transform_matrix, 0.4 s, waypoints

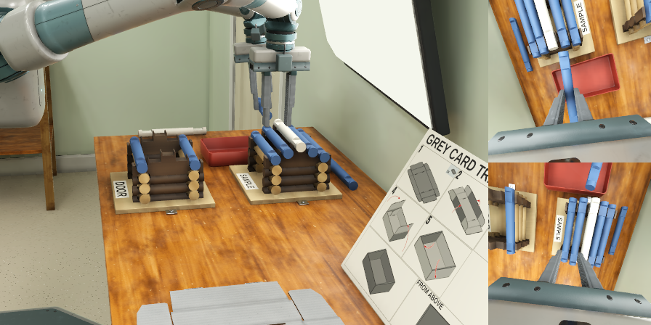R 651 -177 176, -1 0 -100, 100 0 -1, 40. L 686 89 144, 8 -8 -99, -99 12 -9, 23. Base. Camera 218 -1682 620, 22 92 -33, 97 -22 2
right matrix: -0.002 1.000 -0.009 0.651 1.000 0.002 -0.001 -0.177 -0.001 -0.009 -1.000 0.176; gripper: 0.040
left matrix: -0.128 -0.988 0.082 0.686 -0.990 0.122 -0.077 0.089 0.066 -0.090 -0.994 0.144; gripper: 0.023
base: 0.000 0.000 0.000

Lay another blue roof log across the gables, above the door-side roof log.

right matrix: -0.002 1.000 -0.001 0.660 1.000 0.002 -0.004 -0.179 -0.004 -0.001 -1.000 0.177
left matrix: -0.078 -0.996 0.043 0.549 -0.995 0.075 -0.065 -0.003 0.062 -0.048 -0.997 0.175; gripper: 0.000
